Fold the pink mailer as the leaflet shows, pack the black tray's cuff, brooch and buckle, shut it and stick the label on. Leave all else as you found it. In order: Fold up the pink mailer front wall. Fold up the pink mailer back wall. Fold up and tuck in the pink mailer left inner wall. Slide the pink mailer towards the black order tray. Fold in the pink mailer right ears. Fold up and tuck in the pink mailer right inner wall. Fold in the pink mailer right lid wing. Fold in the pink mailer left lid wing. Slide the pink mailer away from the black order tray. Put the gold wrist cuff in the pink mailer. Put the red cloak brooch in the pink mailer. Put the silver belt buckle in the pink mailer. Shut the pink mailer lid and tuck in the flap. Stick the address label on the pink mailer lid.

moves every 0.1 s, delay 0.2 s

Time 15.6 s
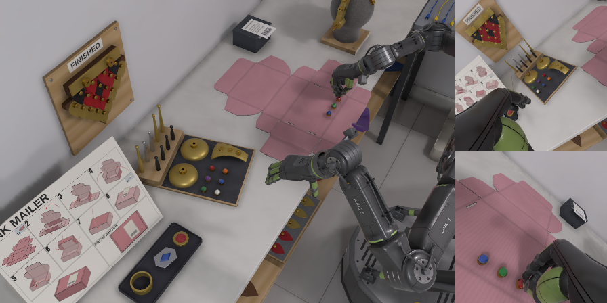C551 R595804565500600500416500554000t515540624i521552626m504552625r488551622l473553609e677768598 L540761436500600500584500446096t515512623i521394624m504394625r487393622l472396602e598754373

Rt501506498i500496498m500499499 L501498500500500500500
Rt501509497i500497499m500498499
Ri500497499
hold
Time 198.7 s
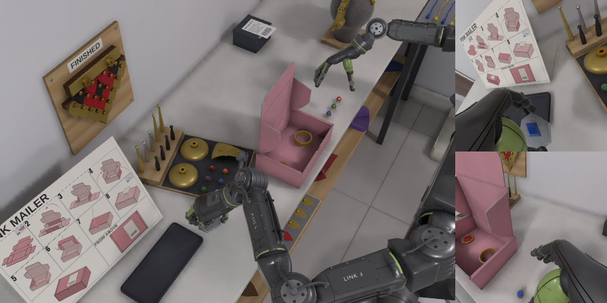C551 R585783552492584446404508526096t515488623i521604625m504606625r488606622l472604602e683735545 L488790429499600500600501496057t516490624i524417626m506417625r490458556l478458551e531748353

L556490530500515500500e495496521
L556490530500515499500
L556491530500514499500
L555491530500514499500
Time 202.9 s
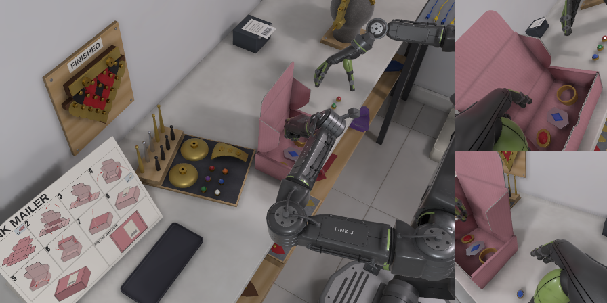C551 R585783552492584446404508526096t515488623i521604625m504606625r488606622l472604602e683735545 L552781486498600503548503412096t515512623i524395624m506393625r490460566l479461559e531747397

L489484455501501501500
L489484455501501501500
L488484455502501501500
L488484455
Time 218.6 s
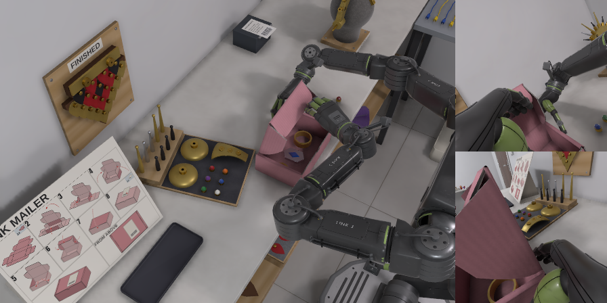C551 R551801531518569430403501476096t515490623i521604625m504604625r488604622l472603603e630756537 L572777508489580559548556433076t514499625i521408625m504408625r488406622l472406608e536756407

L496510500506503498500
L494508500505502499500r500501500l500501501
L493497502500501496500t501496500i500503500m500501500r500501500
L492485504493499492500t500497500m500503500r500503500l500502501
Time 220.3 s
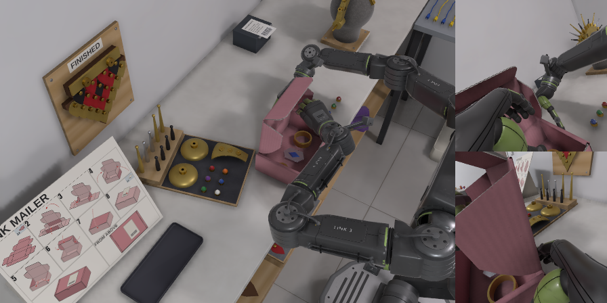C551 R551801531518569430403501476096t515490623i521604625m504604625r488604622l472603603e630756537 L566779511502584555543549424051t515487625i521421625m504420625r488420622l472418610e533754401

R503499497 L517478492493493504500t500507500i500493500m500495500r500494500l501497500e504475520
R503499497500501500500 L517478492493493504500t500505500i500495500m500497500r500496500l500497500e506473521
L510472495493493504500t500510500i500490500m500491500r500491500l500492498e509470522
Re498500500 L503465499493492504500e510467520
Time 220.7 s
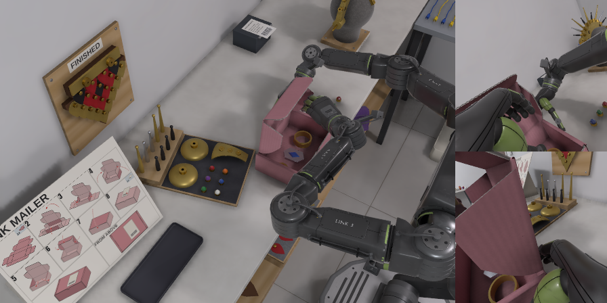C551 R552801531518569430403501476096t515490623i521605625m504604625r488604622l472603603e632756538 L570773509495587550546546424055t515488625i521418625m504417625r488417622l472415610e534748407

L497459503492492504500t500507500
L492454506492493504500
L485456510493494504500l500499500
L477462514495496503500
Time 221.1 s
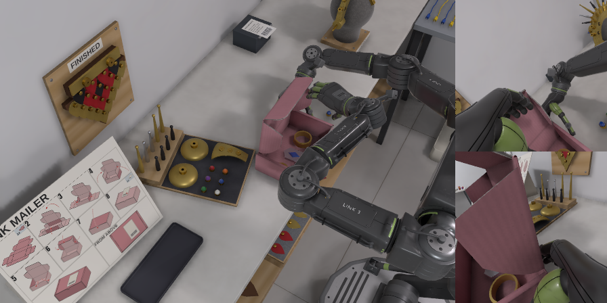C551 R552801531517569430403501477096t515490623i521605625m504604625r488604622l472603603e632756538 L571759509484591538552541425073t515497625i521409625m504409625r488409622l472407608e539734415

L467472519498498502500e506484504
L458482524500499501500r500499500e503493502
L455496526e502504504
R501499498 L457509524e501512505
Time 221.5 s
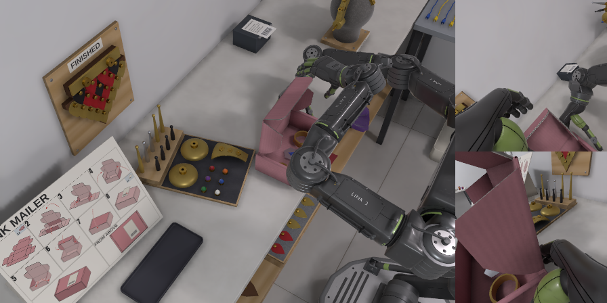C551 R552801531517569430403501477096t515490623i521605625m504604625r488604622l472603603e632756538 L561743515478593530555537425075t515498625i521408625m504408625r488408622l472406608e543723419

L473511514e501509505
L491505504
L500500499
hold
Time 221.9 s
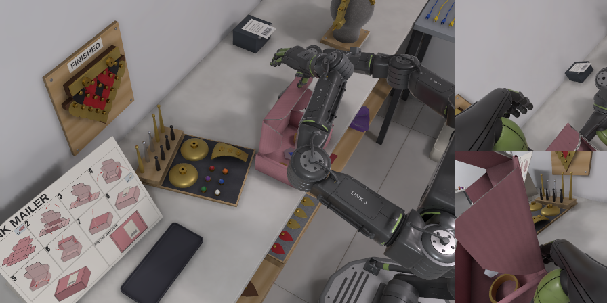C551 R552801530517569430403501477096t515490623i521605625m504604625r488604622l472603603e633756538 L544745525478593529556537425075t515498625i521408625m504408625r488408622l472406608e543725421

hold
L503502497
L509505494
L516508489501500500500
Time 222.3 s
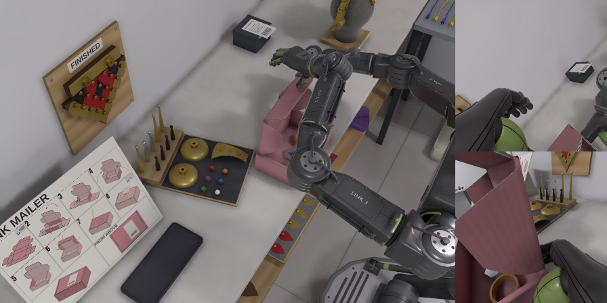C551 R552801530517569430403501477096t515490623i521605625m504604625r488604622l472603603e633756538 L544745525477593530555538426075t515498625i521408625m504408625r488408622l472406608e543725421

L521510485502501499500
L523511484503501499500t501501500
L524512484503501500500
L523516484503502499500
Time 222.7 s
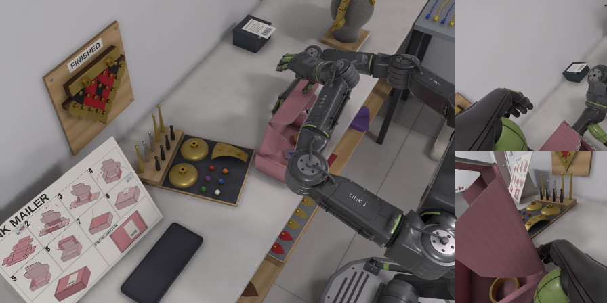C551 R552801530517569430403501477096t515490623i521605625m504604625r488604622l472603603e633756538 L550748522478592532555539426074t514497625i521408625m504408625r488408622l472406608e542728419

L520519485504502499500
L517521487505503499500t500502499e493515491
L518522487506503499500t500501500
L517523487506503499500
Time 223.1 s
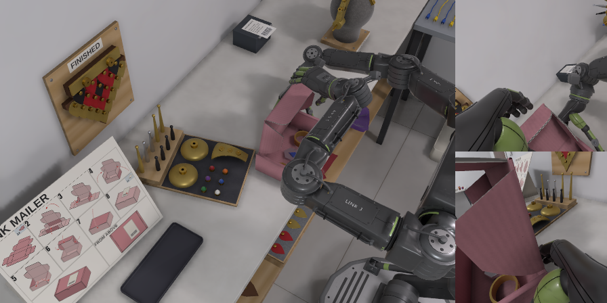C551 R552801530517569430403501477096t515490623i521605625m504604625r488604622l472603603e633756538 L560755516480591537554542427075t515498625i521408625m504408625r488408622l472406608e539733416

L517523487505503499500
L513517491503502498500t500499500m500502500
L506509496
Lr500503500
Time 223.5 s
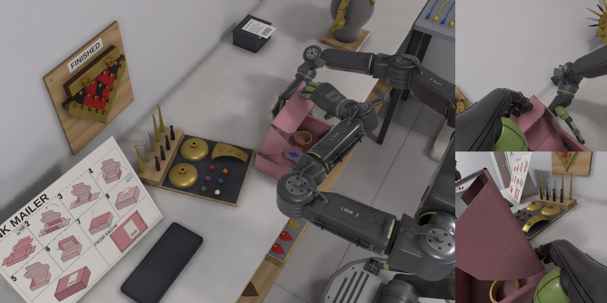C551 R552801530517569430403501477096t515490623i521605625m504604625r488604622l472603603e633756538 L567764510483587547551548429077t515499625i521408625m504406625r488407622l472406608e537741413

Lr500505500
L500501500r500506500
L497487501497500496500r500506501
Re499500500 L494466503495499492500t500498500i500503500m500503500r500507501l500502501e500476501
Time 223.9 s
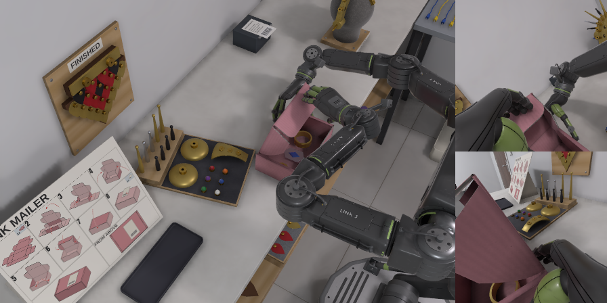C551 R552801530517569430403501477096t515490623i521605625m504604625r488604622l472603603e632756538 L569766510483586548551549429075t515498624i521408625m504408625r487404621l472406608e537743412

L491455505493499488500t500497500i500502500m500502500l500503501
L488457507492500486500t500492500i500504500m500503500r500501500
L480470510490500484500t500490500i500505500m500503500
L471485514489499482500t499500500i500501500m500501500
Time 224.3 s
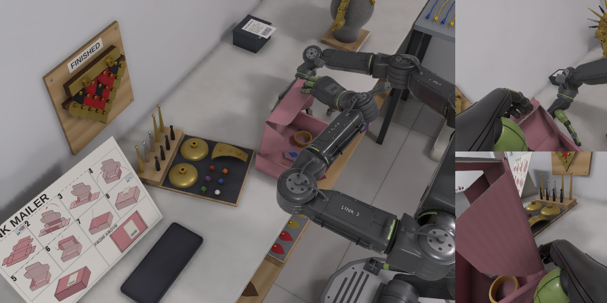C551 R552801530517569430403501477096t515490623i521605625m504604625r488604622l472603603e633756538 L567755511492591542556539427072t515497624i521410625m504410625r487411622l472408608e537735413

L466500518492499486500t500503500
L465511520497500493500
L474512514e503506506
L489505504t500501500e500501500
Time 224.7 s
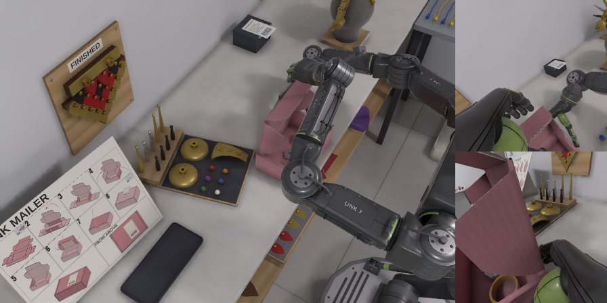C551 R552801530517569430403501477096t515490623i521605625m504604625r488604622l472603603e633755538 L556748517514595528563514424066t515493625i521412625m504412625r487411622l472409609e539731416

hold
hold
hold
hold
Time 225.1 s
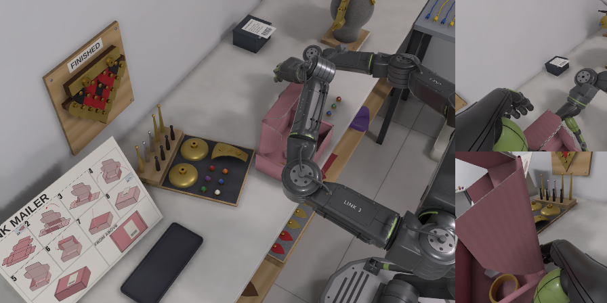C551 R552801530517569430403501477096t515490623i521605625m504604625r488604622l472603603e633755538 L549751521515595528563512423068t515495625i521412625m504411625r487411622l472409609e540732417

L508494494t500499500i500501500m500501500r500502500l500502500
L514488490t500494500i500503500m500502500r500506500l500506501
L509483491498499496500t500496500i500505500m500505500r500505500
L501482496495498492500t500491500i500511500m500511500r500510500l500506500
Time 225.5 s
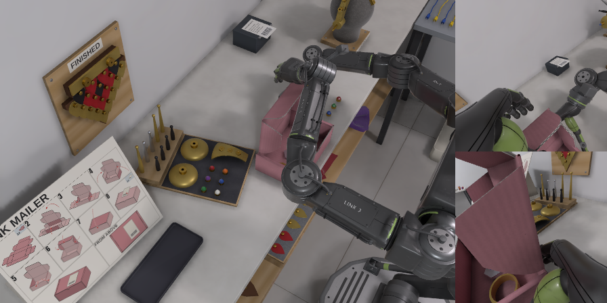C551 R552801530517569430403501477096t515490623i521605625m504604625r488604622l472603603e633755538 L550751521515595528563512424068t515495625i521412625m504411625r487411622l472410609e540732417

L494485500493497489500t499500500i500503500m500505500r500504500l500503500
L489491503493497488500t500495500i500502500m499500500r500504500l500503500
L484498506493497488500i500505500m500504500r500504500l500504500e512489513
L481503508493496488500t500490500i500505500r500505500e515487515
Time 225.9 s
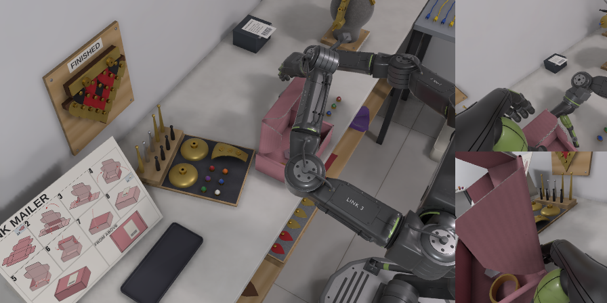C551 R552801530517569430403501477096t515490623i521605625m504604625r488604622l472603603e633755538 L551744519524594523566501425053t515488625i521420625m504420625r487420622l473417609e542728419

L480506508493496488500t500496500i500505500m500506500r500505500l500504500e519487519
L483508507494497489500t500496500i500505500m500505500r500504500l500504500e521490521
L489513504497497494500t500501500i500501500m500499500l500504500e511497511
L496518500t500495499i500503500m500501500e499504502
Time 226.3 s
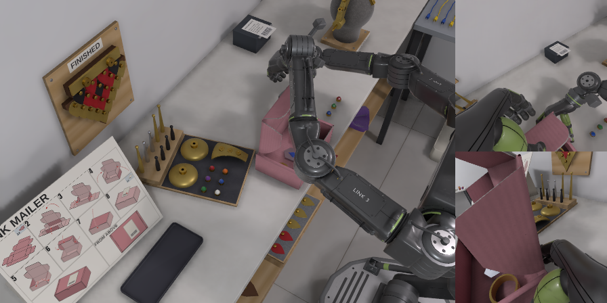C551 R552801530517569430403501477096t515490623i521605625m504604625r488604622l472603603e633755538 L544745522540590514568480430043t515482625i521424625m504424625r487425622l473421609e548723426

L498513497t500497500m500502500r500501500e496505499
L499504497500500500500t500496500i500503500m500502500e500502500
Lt500499500i500501500m500503500
Lt500496499i500502499m500501500
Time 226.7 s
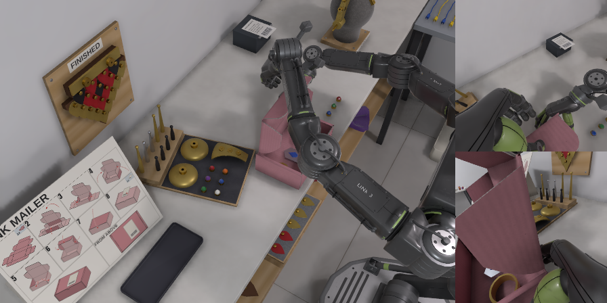C551 R552801530517569430403501477096t515490623i521605625m504604625r488604622l472603603e633755538 L541751524545589512569474432038t515479624i521427625m504425625r487427622l473425609e549723428

L502500498t500501500i500499500m500501500
L505503496500500499500i500499500
L508507493499500499500e495499494
L509510492499500499500e494496492
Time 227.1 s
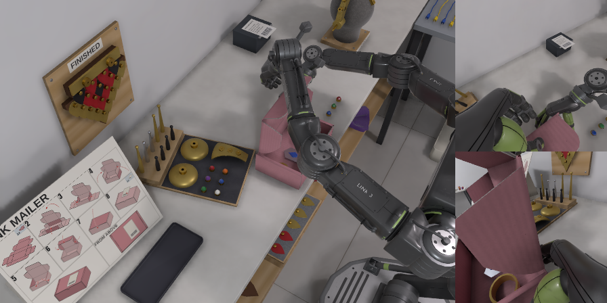C551 R552801530517569430403501477096t515490623i521605625m504604625r488604622l472603603e633755538 L541751524545588512569474432033t515476624i521429625m504428625r487427622l473425609e549723428

L510509492499500499500
L512508491501500501500
L514506490504500504500t499499500
L515505489505499505500t499499500
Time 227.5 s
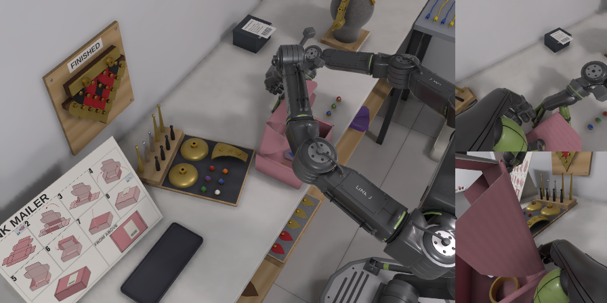C551 R552801530517569430403501477096t515490623i521605625m504604625r488604622l472603603e633755538 L545756521547588510568471433036t516479624i521428625m504428625r487427622l473425609e546722424

L516505489505500505500t499500500i500499500m500499500r500499500l500499500
L516506489506500506500
L515508490506500506500t499502500
L514509490506500506500
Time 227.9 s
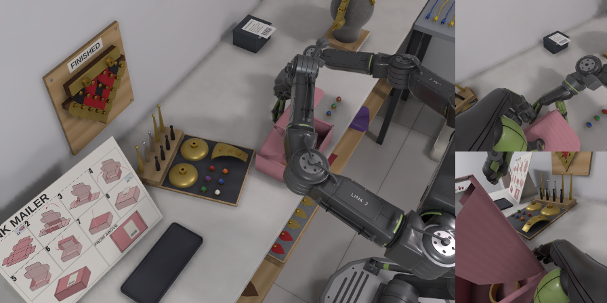C551 R552801530517569430403501477096t515490623i521605625m504604625r488604622l472603603e633755538 L551758517541590516570480431035t515478624i521428625m504427625r487427622l473425609e541723416

L514508490506500506500e494499489
L509505493504500504500t498501500e497498494
hold
Lm500501500
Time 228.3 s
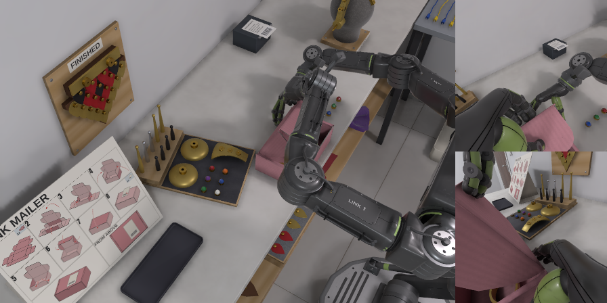C551 R552801530517569430403501477096t515490623i521605625m504604625r488604622l472603603e633755538 L558762514533591524571493430038t515479624i521427625m504426625r487427622l473424609e537723410

hold
L501500498501501501500t499503500i500498500m500498500r500497500l500497500
R500498499 L504505497504502505500t499504500
R499498499 L507510496506504508500m500497500
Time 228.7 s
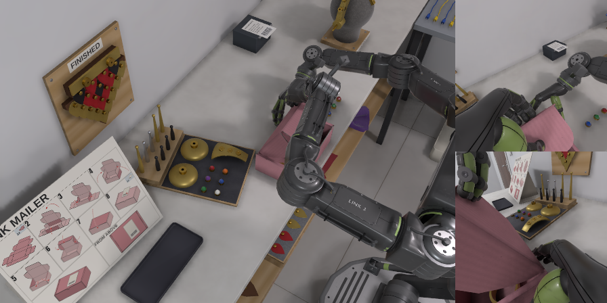C551 R552801530517569430403501477096t515490623i521605625m504604625r488604622l472603603e633755538 L558763513532591525571495430038t515480624i521427625m504427625r487427622l473424609e537723410

L509512495507505510500m500499500
R500499499 L508512495508506511500t499504500i500498500m500498500r500498500l500498500
R500499499500501500500 L508513495509506511500i500497500
R500499499 L508514495509506511500i500498500
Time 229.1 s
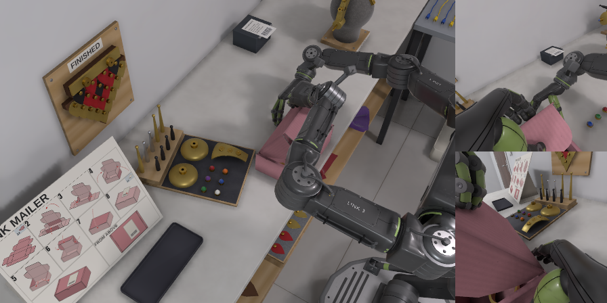C551 R552801530517569430403501477096t515490623i521605625m504604625r488604622l472603603e632755538 L560766512524592530567507426044t515483624i521424625m504424625r487424622l473422609e536724408

L507514495509506511500i500499500
L507514496510506511500t498502500i500498500m500498500r500498500l500498500
L506515496509505510500t498501500e496518495
L505514496509504508500r500498500e498518497
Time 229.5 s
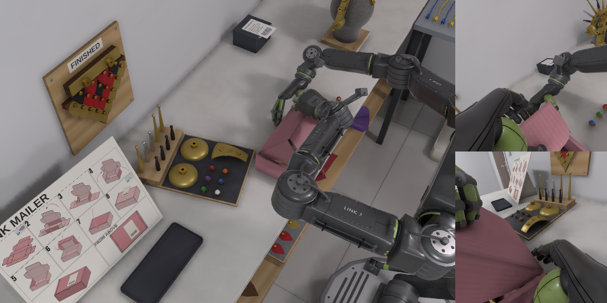C551 R552801531517569430403501478096t515490623i521605625m504604625r488604622l472603603e632755538 L564772511512591541557527423049t515487624i521422625m504423625r487422622l473420609e534730405

Re499502499 L505513497509504508500m500499500e497522495
L504513497508504507500t498499499
L502508497505503504500t498498499
Lt500496500i500502500m500501500r500505500l499505500
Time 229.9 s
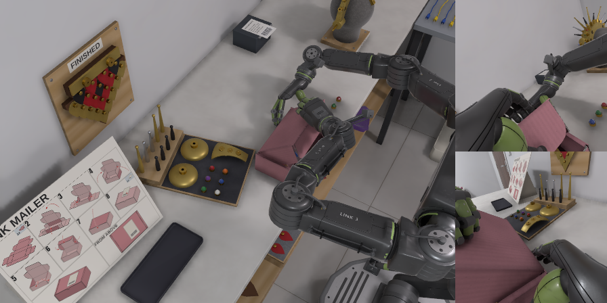C551 R552801531517569430403501478096t515490623i521605625m504604625r488604622l472603603e632756538 L566777510504586552547544424053t515489624i521420625m504421625r487420622l473418609e532738403

Lt500492500i500505500m500502500
Ri500499500 Lr500505500
Lt500492500m500502500l500502500
Lr500502500l500502500
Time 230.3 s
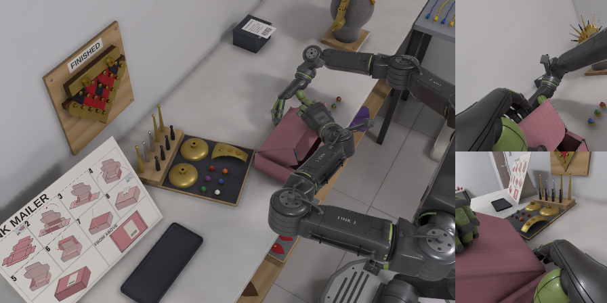C551 R552801531517569430403501478096t515490623i521605624m504604625r488604622l472603603e632756538 L567779510503583555544549424052t516487624i521420625m504421625r487423622l472422609e532741402

Lt499494500
L501501500500500501500t500498500i500502500r500501500l500499500
L501502501501501502500t500501500i500501500m500500499r500499500l500499500
L503507499503502503500i500501500m500499500
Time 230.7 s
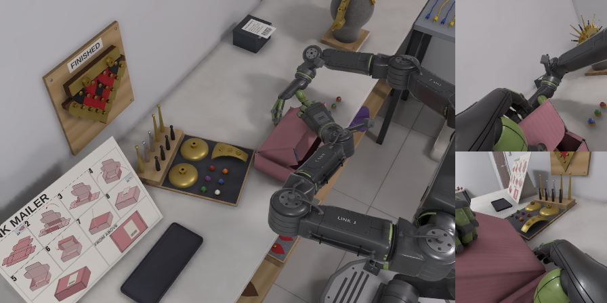C551 R552801531517569430403501478096t515490623i521605624m504604625r488604622l472603603e632756538 L567779510503583555544549424049t516485625i521420625m504422625r487426622l472424609e532741402

Ri500498501 L505513496505502505500t499498500m500500501r500498500l500499500
R500499499 L507517495504502505500t499492499i500502500m500501500r500501500l500501500
R499499499 L507518495502502504500t499491499i500503500m500502500r500501500
R498499500 L506512496495499498500t500496500i500501500m500501500r500501500l500501500e502497506
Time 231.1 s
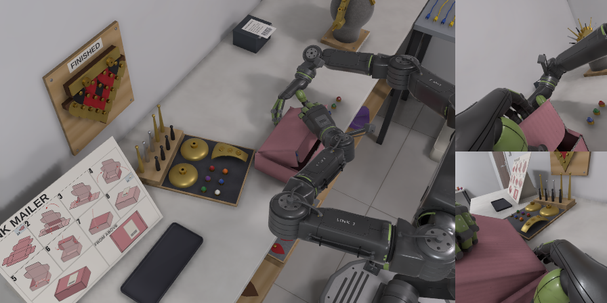C551 R552801531517569430402501478096t515490623i521605624m504604625r488604622l472603603e632756538 L568782510500581558540554426051t517487625i521420625m504422625r487425622l472423609e532746401

L505504497486496491500t500503500i500499500m500499500r500499500l500499500
R499498500 L504499497481494487500t500505500i500497500m500498500r500498500l500497500
Ri500501500 L505500496480493487500t500502500i500499500m500501500r500501500l499500500
L506505494482495502500t500503500i500498500m500500499r500501500l500499500e511472523
